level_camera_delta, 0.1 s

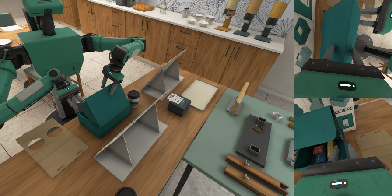R -313 608 635, 67 52 -53, -63 3 -78, 32. L -174 538 712, -34 92 -17, -79 -18 59, 56. Base. Camera 1529, 5 63 77, 100 -8 0

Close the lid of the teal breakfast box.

R468498481500500501500 L502505498492500489492 B500500500
